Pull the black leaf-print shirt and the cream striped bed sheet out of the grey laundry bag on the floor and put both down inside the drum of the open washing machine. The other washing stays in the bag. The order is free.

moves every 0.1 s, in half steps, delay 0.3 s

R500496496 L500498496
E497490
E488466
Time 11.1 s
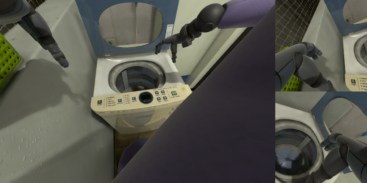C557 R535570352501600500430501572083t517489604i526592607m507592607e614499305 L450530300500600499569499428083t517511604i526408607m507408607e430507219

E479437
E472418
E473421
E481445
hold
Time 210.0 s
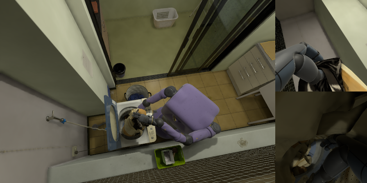C567 R483937315498585552467549419083t517489604i526592606m507592606e533852359 L498752306420551532556583507002t514474606i526457608m507457608e606778259

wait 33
R502492502498502500500
R500482504496504500500
R496470506494504500500e485490525
R492458508492504498500e481486533
R488448508490506498500
R488438512488508498500
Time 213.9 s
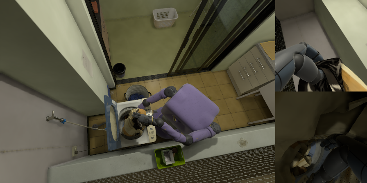C567 R483935315499586551465547419083t517489604i526592606m507592606e531851363 L498752306420551532556583507002t514474606i526457608m507457608e606778259

R487430516488510498500
R485422521488512498500
R487416524486514498500
R487408528484514499500
R487404534484514499500
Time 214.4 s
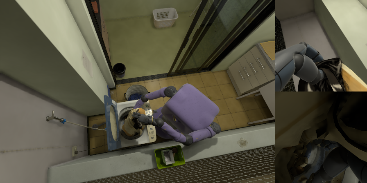C567 R479921318503591542460539417083t517489604i526592606m507592606e527846377 L498752306420551532555583507002t514474606i526457608m507457608e606778259

R487400540484516499500
R487398542484518497500
R487396546486520496500
R490396548486522498500e496446562
R492396548484522499500
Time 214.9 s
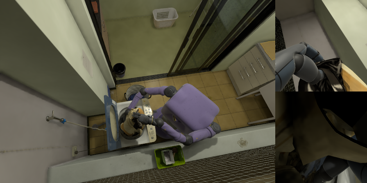C567 R475899325508596529451529418083t517489604i526592606m507592606e524839392 L498752306420551532555583507002t514474606i526457608m507457608e606778259

R494396548484524499500
R495394546484524497500
R495394542484526497500
R497392538484526497500
R501390534484526497500
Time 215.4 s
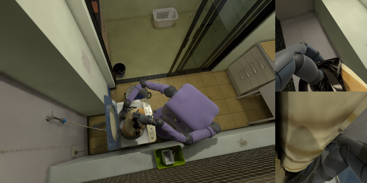C567 R472869339514598510433517428083t517489604i526592606m507592606e525821413 L498752306420551532555583507002t514474606i526457608m507457608e606778259

R503390530482528495500
R505388524480528495500
R509386518480526495500
R510384514478526495500
R514386510476526495500
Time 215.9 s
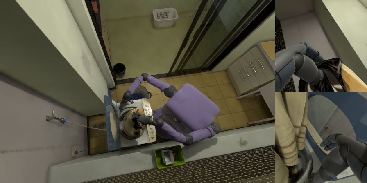C567 R471841347518598490417510444083t517489604i526592606m507592606e529804424 L498752306420551532555583507002t514474606i526457608m507457608e606778259

R518388507474526495500
R522388505472524497500e519468515
R524390503470520497500e518474513
R528392501468518497500e521478515
R532398499468518497500e521482515
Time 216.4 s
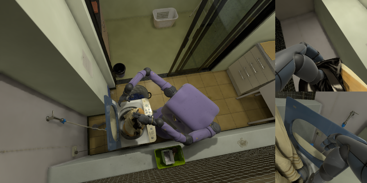C567 R473814349518593467407505463083t517489604i526592606m507592606e533792429 L498752306420551532555583507002t514474606i526457608m507457608e606778259

R536400497466516497500e518486513
R536404495466512497500e518484511
R536410495464510497500e516492511
R536414495464508497500e514494510
R536420495464506497500e512500510
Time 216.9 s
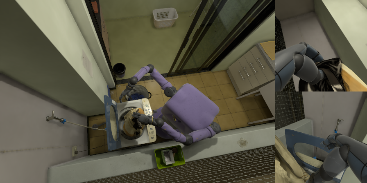C567 R479786348512578439402499479083t517489604i526592606m507592606e540785433 L498752306420551532555583507002t514474606i526457608m507457608e606778259

R534426493466506495500e510500508
R532436493466504495500
R526444493470502495500
R522452495472500493500
R516464495478498495500
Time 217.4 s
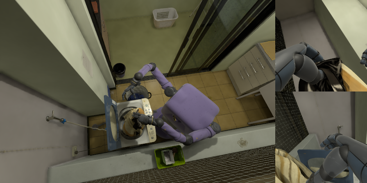C567 R487763346508554416401497488083t517489604i526592606m507592606e544783436 L498752306420551532555583507002t514474606i526457608m507457608e606778259

R510482498488500498500
R506492500
R506496500500500500500
hold
R504498500
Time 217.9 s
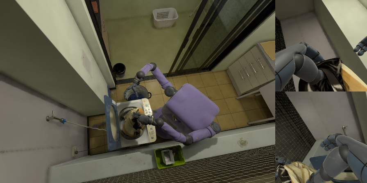C567 R491753344510534406401499489083t517489604i526592606m507592606e545784437 L498752306420551532555583507002t514474606i526457608m507457608e606778259

hold
hold
R506498500
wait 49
R510502492
R515508479498500500500
R525514461496498500500
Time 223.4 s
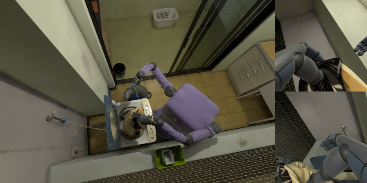C567 R492753344510534406401499489083t517489604i526592606m507592606e545784437 L498752306420551532555583507002t514474606i526457608m507457608e606778259

R532522447494498498500
R536528433492498498500
R538528429492498500500
R532524433494498500500e467500473
R522518439e479476477
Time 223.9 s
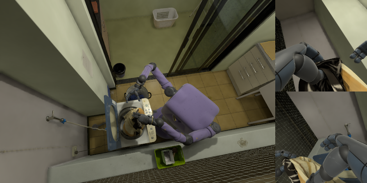C567 R496757335511531405401499489083t517489604i526592606m507592606e545784437 L498752306420551532555583507002t514474606i526457608m507457608e606778259

R516514443e491450476
R516514441e491444470
R512514444e489450466
R508514450
R509508462
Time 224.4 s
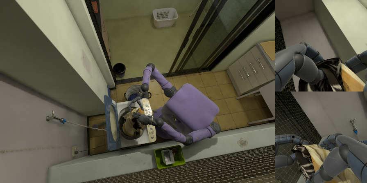C567 R502763317511528405401499488083t517489604i526592606m507592606e540778431 L498752306420551532556583507002t514474606i526457608m507457608e606778259

R509504476
R508502486m500498501
R506500494500498498500
Ri500498501
Rm500497501
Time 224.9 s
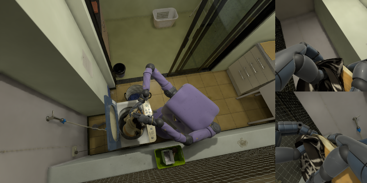C567 R503766307511528405401499488083t517489604i526593606m507593606e538768423 L498752306420551532556583507002t513474606i526457608m507457608e607778259

hold
Ri500497501m500497501
Rm500497501
Rm500497501
Rt500510501i500493500m500493500
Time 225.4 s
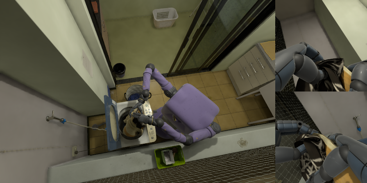C567 R503766307512527405401499488083t517489604i526593606m507593606e538767423 L498752306420551532556583507002t513474606i526457608m507457608e607778259

Rt500510502i500494500m500494500
Rt500509501i500495500m500495500
Rt500507500i500495500m500494500
Ri500494500
Rt500505500m500494500
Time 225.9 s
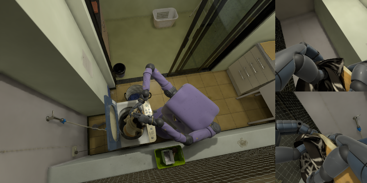C567 R503766307512527405401499488077t517497605i526589606m507589606e538767423 L498752306420551532556583507002t513474606i526457608m507457608e607778259

Rt500506500i500499500m500494500
Rt500507501m500493501
R506496500t500507501i500500501
Rt500506500
hold
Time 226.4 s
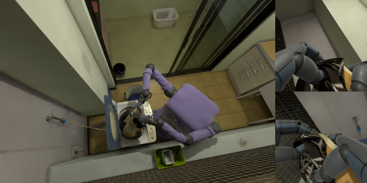C567 R503766307512527405401500488066t517506605i526587606m507587606e538767423 L498752306420551532556583507002t513474606i526457608m507457608e607778259

Rm500494500
Rt500503500m500499500
Rt500503500
hold
Rt500502500m500499500
Rt500502500
hold
Rt500500499i500496501m500498501
Rt501511498i500488501m500493501
Rt500502500i500494500m500494500
Rt500502501i500499500m500495500
Rt499501501i500502500m500495500
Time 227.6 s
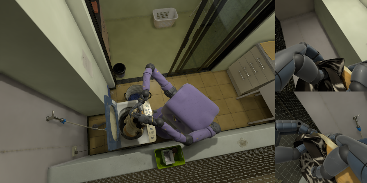C567 R503766307512527405401500488059t517514606i526588606m507588606e538767423 L498752306420551532556583507002t513474606i526457608m507457608e607778259

Rm500494500
Rt500502500
Rt500502500
Rt500501500
hold
Rm500499501
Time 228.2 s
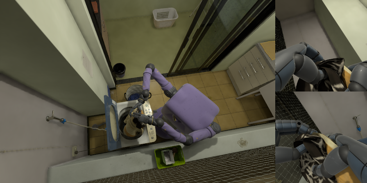C567 R503766307512527405401500488054t516518606i526587606m507587606e538767423 L498752306420551532556583507002t513474606i526457608m507457608e607778259

hold
Rm500499500
Rt501501499i500495500m500497500
Rt501514496i500485501m500491501
Rt500501500i500494500m500494500
Ri500499500m500494500
Rt500497501i500502500m500495500
Rt500501500
Rt500501500
hold
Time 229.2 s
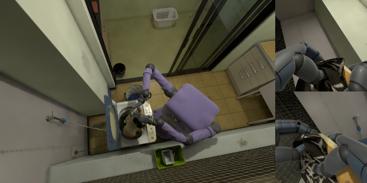C567 R503766307512527405401500488049t517520605i526585606m507585606e538767423 L498752306420551532556583507002t513474606i526457608m507457608e607778259

Rm500494500
hold
Rt500497500i500498500m500498500
Rt501510498i500488501m500493501
Rt500501500i500499500m500494500
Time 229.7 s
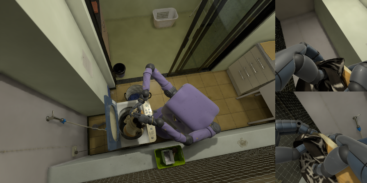C567 R503766307512527405401500488050t517520606i526585606m507585606e538767423 L498752306420551532556583507002t513474606i526457608m507457608e607778259

Rm500494500
Rt500499501i500501500m500495500
Rt500500501
Rt500501500
Rt500502500
Rt500503499
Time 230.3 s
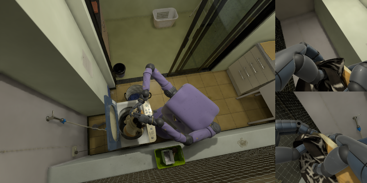C567 R503766307512527405401500488048t517521606i526585606m507585606e538767423 L498752306420551532556583507002t513474606i526457608m507456608e607778259

Rt500502500m500499501
R504496500t500502500
R504498502
R502498502i500499500m500499500
R500498500t500503499i500495501m500497501
R498498500t501515495i500485501m500492501
R498498500t500502499i500494500m500494500
R500498502t500499501
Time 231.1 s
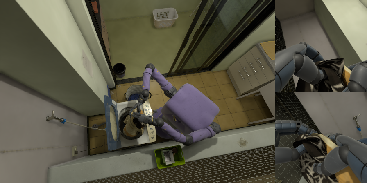C567 R502766307512527405401500488048t517523606i526586606m507586606e538768423 L498752306420551532556583507002t513474606i526457608m507457608e607778259

R502500502t499496502i500503500m500496500
R502498502t500498501m500495500
R502498500t500501500i500502500
Rt500497500m500495500
hold
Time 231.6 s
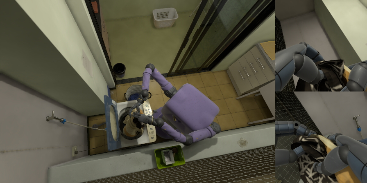C567 R501767307512527405401499488042t517524606i526582607m507582607e537768423 L498752306420551532556583507002t513474606i526457608m507457608e606778259

Rt500497500
Ri500499500m500499500
Rt501513496i500489500m500494500
Rt503526491i500480499m500489500
Rt504532486i500474496m500486499
Rt503525488i500476495m500488499
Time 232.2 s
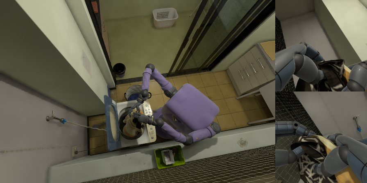C567 R501767307512528405401499488045t517521606i526582606m507581606e537768423 L498752306420551532556583507002t513474606i526457608m507457608e606778259

Rt502517492i500478494m500490498
Ri500479494m500490498
Rt501513494
Rt501514493i500479494m500490498
hold
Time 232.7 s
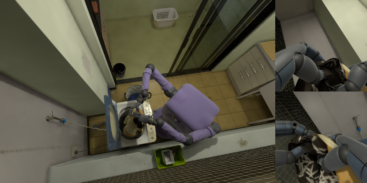C567 R500767307511528405401500488008t519545598i526569606m507569606e537768423 L498752306420551532556583507002t513474606i526456609m507456609e607778259

Rt501514493i500479494m500490498
Rt501514492m500489498
hold
Rt501515491i500478493
hold
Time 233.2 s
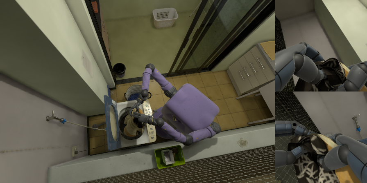C567 R500767307511528405401500488007t519546599i526568606m507568606e537767423 L499752306420551532556583507002t513474606i526456609m507456609e607778259

hold
hold
hold
hold
hold
